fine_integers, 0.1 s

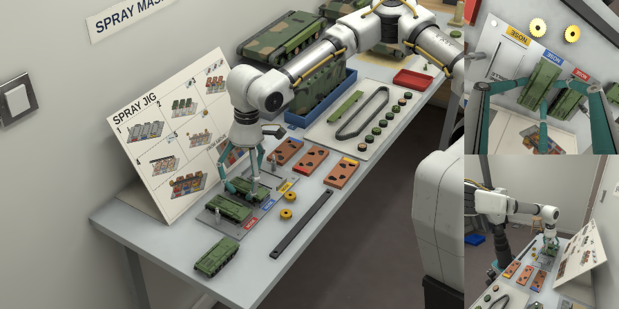R 559 23 833, -3 11 -99, -17 98 11, 49, tips 0 -35 199, 23 18 198, -22 18 198. Base. Camera -201 721 1745, 60 -52 -61, -69 -72 -5
55917,2332,83311,2720,-31091,-1705,4904,0,-3542,19921,2266,1765,19847,-2249,1769,19834,0,0,0

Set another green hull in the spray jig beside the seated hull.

55934,2271,83202,2718,-31092,-1530,3369,0,-2536,19814,1966,1165,19747,-1949,1169,19734,8,-10,-2
